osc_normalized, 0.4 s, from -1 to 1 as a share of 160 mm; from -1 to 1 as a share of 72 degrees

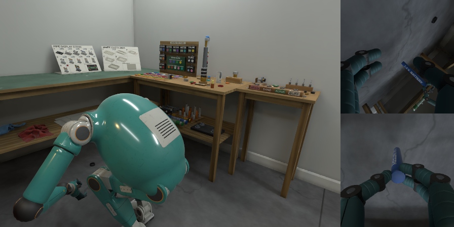R 396 -278 277, -1 0 -100, 99 -17 -1, 12, tips 0 -16 145, 12 11 145, -12 15 146. L 385 91 194, 32 -70 -64, 68 -30 67, 50, tips 0 34 146, 12 -33 147, -12 -33 147. Base. Camera -574 767 1074, 43 -84 -32, -88 -47 3

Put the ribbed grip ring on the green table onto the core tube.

[0.000, 0.000, 0.000, 0.000, 0.000, 0.000, 1.00, 0.000, 0.000, 0.000, 0.000, 0.000, 0.000, 0.000, 0.000, 0.000, 0.000, 0.000, 0.000, 0.000, 0.000, 0.000, 0.20, 0.000, 0.000, 0.000, 0.000, 0.000, 0.000, 0.000, 0.000, 0.000, 0.626, 0.129, -0.166]
